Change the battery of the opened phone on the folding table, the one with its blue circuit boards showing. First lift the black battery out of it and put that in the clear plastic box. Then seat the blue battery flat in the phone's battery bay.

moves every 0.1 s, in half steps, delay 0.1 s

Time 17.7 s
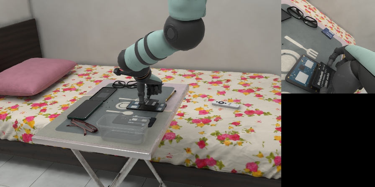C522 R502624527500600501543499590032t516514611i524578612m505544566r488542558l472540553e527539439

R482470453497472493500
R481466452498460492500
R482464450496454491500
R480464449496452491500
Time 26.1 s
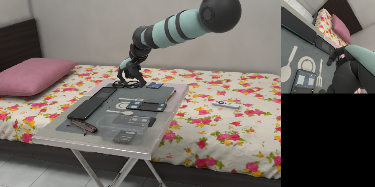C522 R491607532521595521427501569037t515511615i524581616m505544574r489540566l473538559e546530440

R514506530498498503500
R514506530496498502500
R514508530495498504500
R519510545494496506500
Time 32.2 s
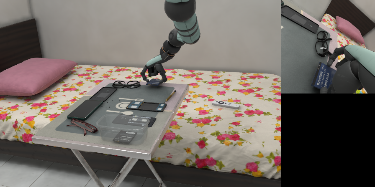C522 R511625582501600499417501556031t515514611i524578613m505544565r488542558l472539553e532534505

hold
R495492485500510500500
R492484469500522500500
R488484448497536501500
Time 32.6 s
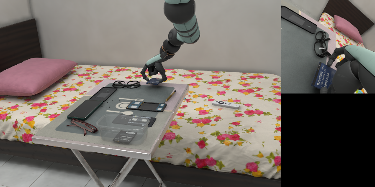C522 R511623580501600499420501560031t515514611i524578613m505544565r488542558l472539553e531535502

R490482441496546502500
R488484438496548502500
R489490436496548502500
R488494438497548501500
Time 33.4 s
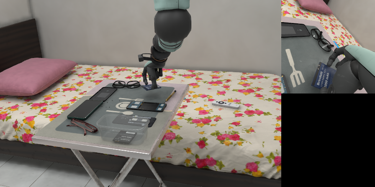C522 R506619552494600495480503598031t515514611i524578613m505544565r488542558l472539553e521538455

R494502451499538502500
R494502458499534502500
R494504461499532502500
R494508461499530502500
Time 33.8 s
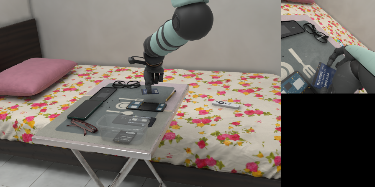C522 R504619541491600496509504600031t515514611i524578613m505544565r488542558l472539553e532535444

R493510462499528502500
R494512465499528502500
R494516465499530502500
R492520464499530502500
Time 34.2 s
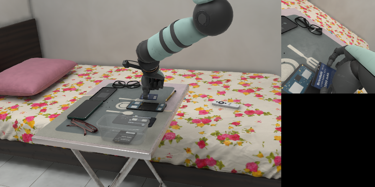C522 R503622533488599498531505595031t515514611i524578613m505544565r488542558l472539553e546534450

R492520471499522502500
R495518478498512499500
R499510487498506499500
hold
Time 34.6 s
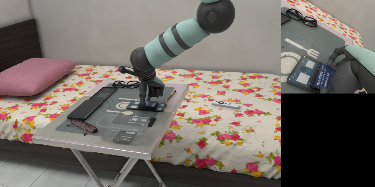C522 R502626527488599500544506589031t515514611i524578613m505544565r488542558l472539553e550535461

hold
hold
R500502500499500502500
R502506501498502503500
R503506502498502503500
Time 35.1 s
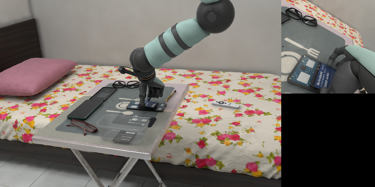C522 R502626527487599499545506589031t515514611i524578613m505544565r488542558l472539553e550535461

R502504504
R503504502503500499500t502503500
R504504498507500497500
R504504498506500494500
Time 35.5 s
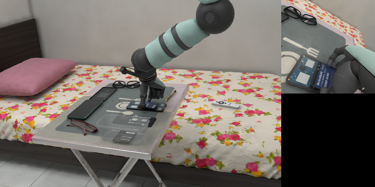C522 R503627527486599499545507589031t515514611i524578613m505544565r488542558l472539553e549535459

R501504498504500493500
R498502499502500494500
R498502499499500494500
hold
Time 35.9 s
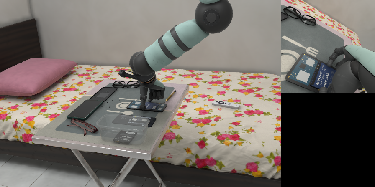C522 R503628527490599503546502589032t516514612i524578613m505544565r488542558l472539553e549535464

R500502500
hold
hold
Rt500502500i500498500
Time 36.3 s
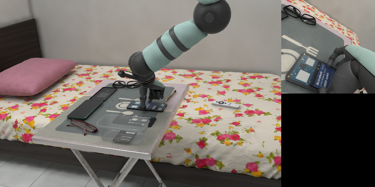C522 R503628527492600502546502589032t516514612i524578613m505544565r488542558l472539553e548535464

R498500499t500501500i500499500
Rt500499501i500501501
R499498502t500499502i500501502
R500492500t500498502i500502502
R498490499498498499500
R492492495495498497500i500501501m500500503r500499503l500499502
R481494488492498495500i500501500m500500506r500499505l500499504
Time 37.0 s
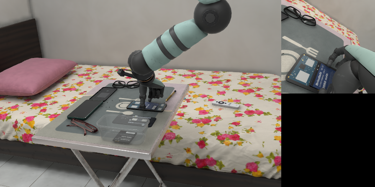C522 R503626527492600501545503589034t516512614i524580615m505544565r488542558l472539553e548536464

R475496487490496494500t499499500i500501500m500500506r500499506l500499505
R477498488490496494500i500501500m500500506r500499505l500499504
R488502492493498496500l500499503
R495508497497500498500
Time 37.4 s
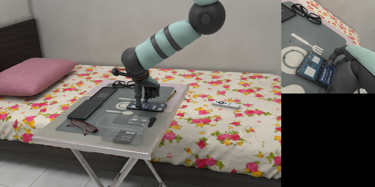C522 R498626524497600494543507590036t515511614i524581615m505544572r489540565l473538558e544537467

R501510498m500500501r500500501
R500508500
R500506500
R501506498i500502501
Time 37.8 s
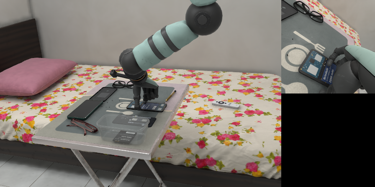C522 R498627524497600494544507590035t515511614i524580614m505544574r489540566l473537559e544537467

R499506497
hold
R499500497i500503502
R501492498
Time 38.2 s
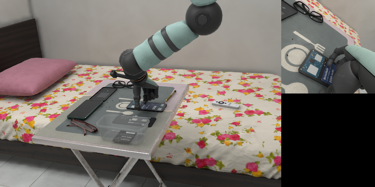C522 R498627524497600494544506590036t515511614i524580614m505544574r489540566l473537559e544537467

R513482499
R527476498
R546476494i500499499
R556480491
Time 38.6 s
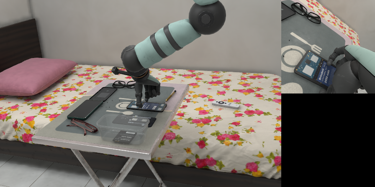C522 R501624523497600493543507590037t515511614i524583616m505544574r489540566l473537559e547536466

R539488494
R513496499
hold
hold
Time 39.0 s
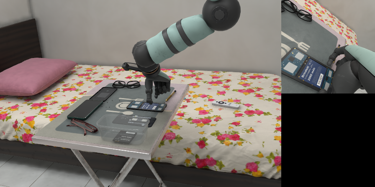C522 R509621522497600493543507590036t515511614i524582615m505544574r489540566l473537559e554533463

R500478500500496500500t500498502i500501502
R497450505503490499500t500495507i500504507
R496430514506482499500t500493510i500507510
R495418523507478497500t500490508i501510508
